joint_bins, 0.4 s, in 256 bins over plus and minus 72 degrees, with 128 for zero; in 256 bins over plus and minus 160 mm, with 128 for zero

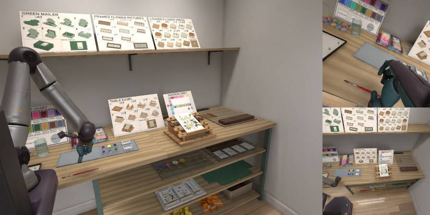R joints 24 31 -36 132 -92 -55 57, 332 -174 82, 1 26 -97, 100 -4 0, 28, tips 15 17 107, 16 77 107, 6 43 74, -10 40 66, -21 39 60. Torso joints 691. Base. Camera -597 -272 580, 89 -36 -27, -38 -92 -4

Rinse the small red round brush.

125 121 125 128 120 129 137 75 129 128 128 128 128 128 128 128 128 128 128 128 128 128 128 128 128 128 128
